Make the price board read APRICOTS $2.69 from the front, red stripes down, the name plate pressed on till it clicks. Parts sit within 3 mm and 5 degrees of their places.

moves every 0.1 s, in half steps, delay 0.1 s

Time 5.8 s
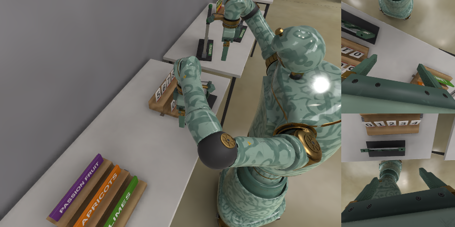C548 R561634465500600499525501597110e597609519 L511657387500600499475499403110e525609317

hold
B502502495
B505507482
R500500500 L500500500 B511514464
B516520449
B519524439
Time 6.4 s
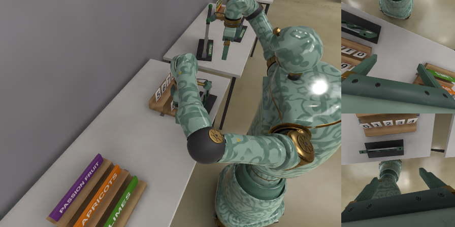C548 R563634467500600499532501595110e602609519 L507657393500600499468499405110e518609320

B521526434
B521525435
B518522442
B514518453
B509512469
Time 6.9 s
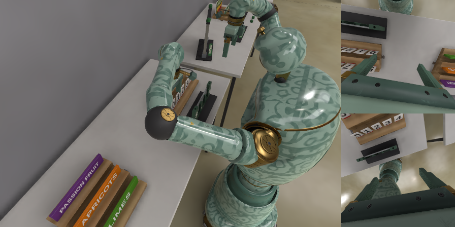C548 R568634471500600499553501585110e618609513 L497657411500600499448499415110e492608338

B504505487
hold
hold
hold
hold
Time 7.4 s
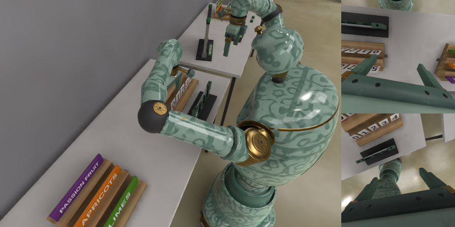C548 R569634472500600499556501583110e622609511 L496657415500600499444499417110e486608344

R480518502500516500500 L485500476500510500500
R456538505500532500500 L468502451500520500500
R433556503500546500500 L449506429500528500500
R422566505500556502460 L439506416500534500500
R418572508500562502460 L435506411500538500500
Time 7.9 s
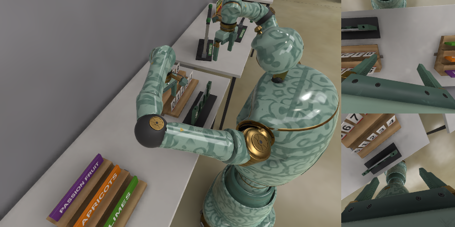C548 R558643473501600499576500565108e615613512 L488658403500600499432499427110e484612334

R418572508500562502460 L437506410500538500500
R418572506500562502460 L437506408500538500500
R416574506500562502473 L435506409500538502460
R416574508500562502500 L435506409500538502460
R416572508500562502500 L435506411498536500460
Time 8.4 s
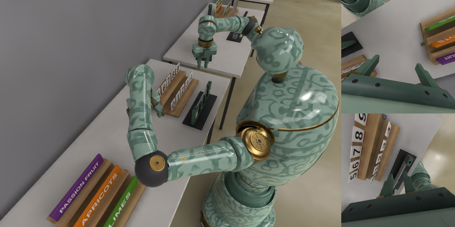C548 R534665475500600500600500508026e595626510 L469660377500600500409500458070e487624309

R416572508500562502500 L435504411498536500470
R418570508500560502500e442556475 L435506411500538502500
R434558507500550502500 L437506408500538502500
R452542505500538502500 L437506408498538502500
R474522503500520502500 L435504411498536502500
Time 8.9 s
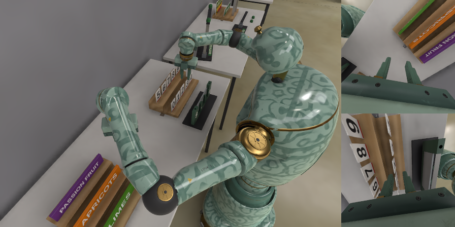C548 R516680477501600500593499463026e583637505 L454662355500600500401500488040e491630298

L435504411500536502500
L435506411500538502500
R502498500 L435506411498538502500
L435506411498536502500
L436504415500536502500
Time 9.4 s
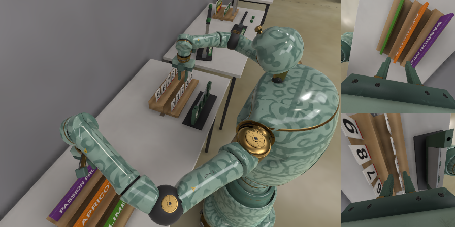C548 R514682478500600500591500458026e580639503 L435664328501600500403501526040e493634294

L447504429500530502500
L461504449498522502500
L480500473498512502500
L495498493
hold
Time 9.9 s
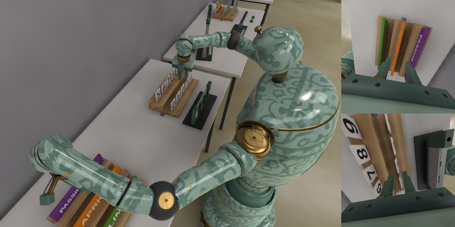C548 R514682478500600500591500458026e580639503 L426665316501600500409501542040e491635297

hold
hold
hold
L500498502
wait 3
R503518504 L502498500
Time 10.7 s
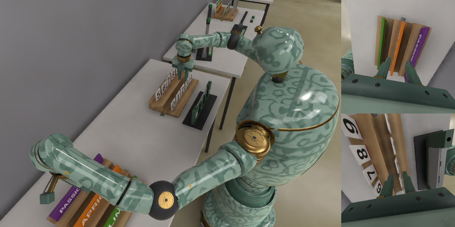C548 R514682478500600500591500458026e580639503 L426665316500600500409500542040e491635297

R504540507
R504552507502502500500
R504554507
R503546504
R502536502
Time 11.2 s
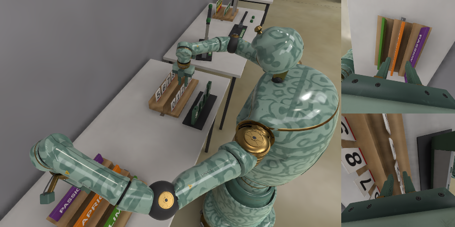C548 R514694479500600501590500457026e581645504 L426665316500600500409500542040e491635297

R502520500
hold
hold
R500498500500500500474
hold
hold
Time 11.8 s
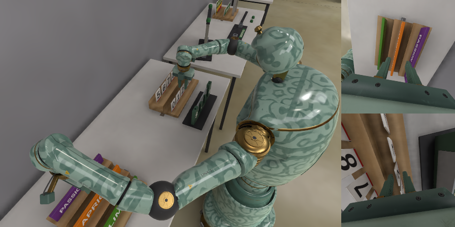C548 R514697479500600501590500457003e582647504 L426664316500600500409500542040e491635297

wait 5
R502498500
hold
hold
R502476500
R502452500
R502424500
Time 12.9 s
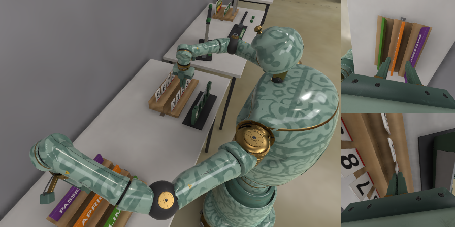C548 R514692479500600501590500457003e582644504 L426665317500600500409500542040e491635297

R502408498e493450497
R507400486
R514406469
R527432440
R538464415
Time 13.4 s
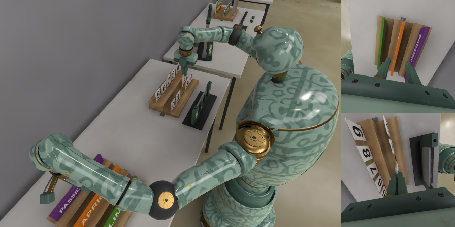C548 R518669472500600501590501457003e581631503 L426664316500600500409500542040e491635297

R544488404
R547498399498502498500e477520486
R547502397
R544504402
R537502417
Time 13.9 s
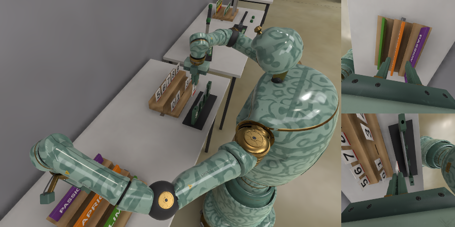C548 R528668449500600501590500457003e576633500 L426664317500600500409500542040e491635297

R529502439498500500500
R516502468
R506502489
R502500498
hold
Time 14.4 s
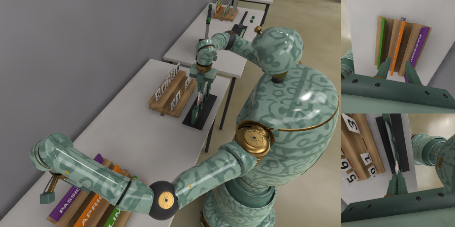C548 R533669438500600500590500457003e571635495 L426664317500600500409500542040e491635297

R500502500
R500516500
R500530500500500498500
R500534500
R500532498
R502530498
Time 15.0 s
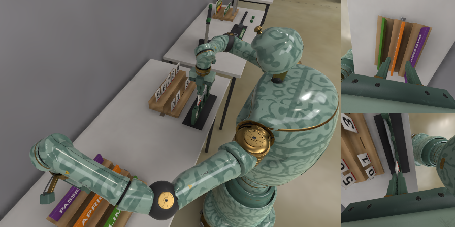C548 R533674438501600500590499457003e571638496 L426665316500600500409500542040e491635297

R502530498
R500540500e502534500
R500552500
R502556500
R502550500
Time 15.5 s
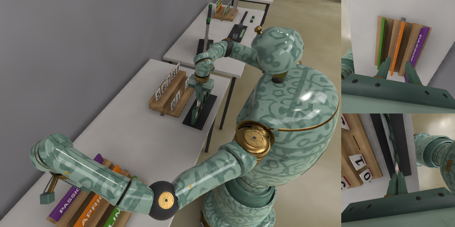C548 R532685438501600500590499457003e571646496 L426664316500600500409500542040e491635297

R502530500
hold
hold
R502502500500500500511
hold
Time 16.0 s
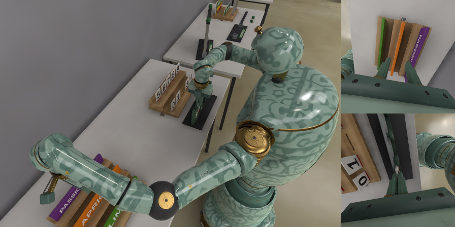C548 R532691438501600501590499457003e572650496 L426664316500600500409500542040e491635297

hold
hold
R500484500
R500460502
R490442510500500500512
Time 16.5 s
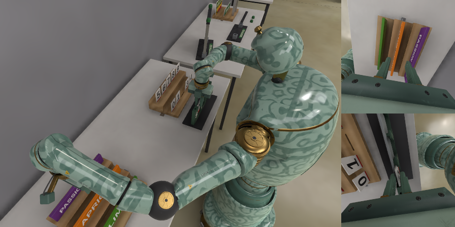C548 R532690438501600500590499457014e572648496 L426665316500600500409500542040e491635297

R469436527
R445448543e498458500
R430472557e495472497
R421488565e493480493
R417494565
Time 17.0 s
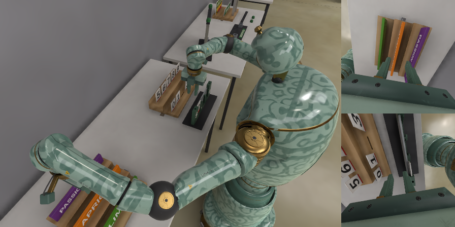C548 R522678446501600500590499456026e571639496 L426664316500600500409500542040e491635297

R417494565
R419494565502498502500
R417494565
R417494565
R428496557
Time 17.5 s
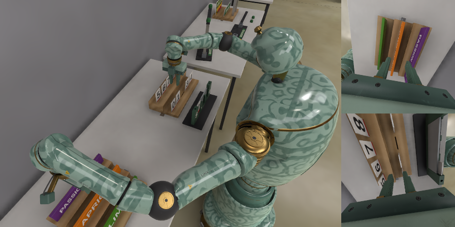C548 R500676464501600500590499457026e565633490 L426664316500600500409500542040e491635297

R443496544
R465498527
R484500513
hold
hold
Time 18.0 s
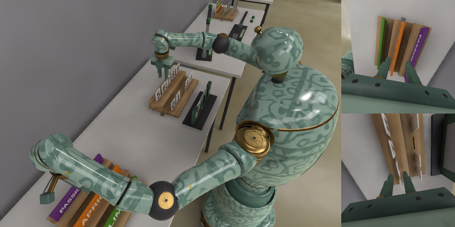C548 R487675474500600500590500457026e558630479 L426665316500600500409500542040e491635297

hold
R500516500
R500532500500498502500
R502540500
R502540500e502534508
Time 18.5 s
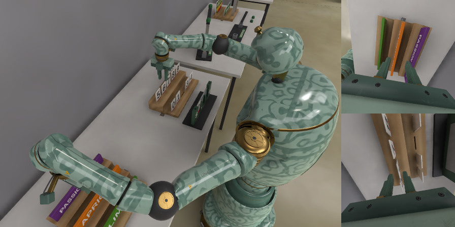C548 R487678474500600500591500458026e559632480 L426665316500600500409500542040e491635297

R502536500
R500530500
R500516500
hold
R502500500
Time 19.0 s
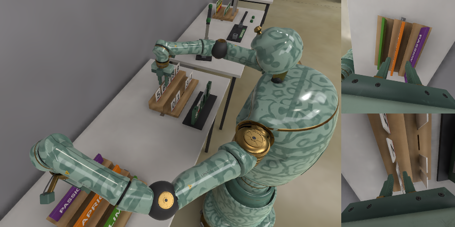C548 R487687474500600501591501458026e559639481 L426664316500600500409500542040e491635297

R502500500500500500474
hold
hold
hold
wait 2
R502478500
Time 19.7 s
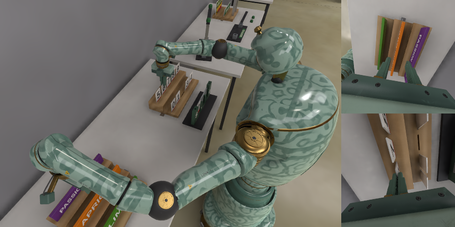C548 R487687474500600501591501458003e559639482 L426665316500600500409500542040e491635297

R502454500
R502430500
R507418496
R528416488
R551426482
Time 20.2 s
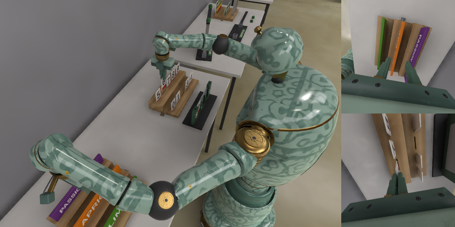C548 R487674474499600500591501458003e559630481 L426665316500600500409500542040e491635297

R576458473
R593488465e556510566
R599506464498502498500
R599510462
R600510462
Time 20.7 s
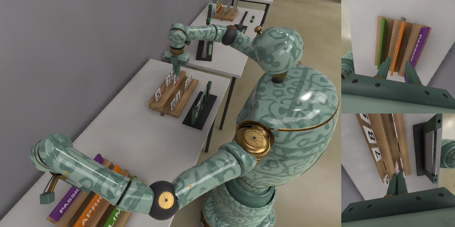C548 R507665466499600501591501458003e571628495 L426664316501600500409500542040e491635297

R600512462
R599512462e536526529
R595512463e531528524
R578510470
R557506479500502498500
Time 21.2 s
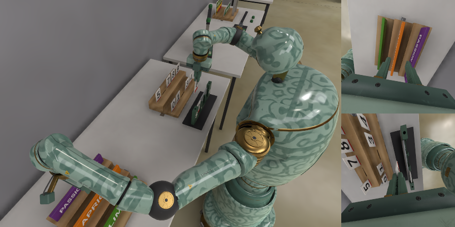C548 R535668456499600501590501457003e584635505 L426665316501600500409500542040e491635297

R532502488
hold
hold
hold
R500516498
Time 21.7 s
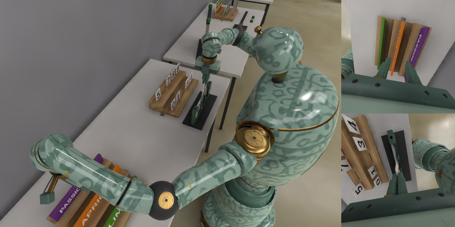C548 R540669454500600500590500457003e585635506 L426664316500600500409500542040e491635297

R500530498500500498500
R500534498
R502532500
R502528500
R502530500
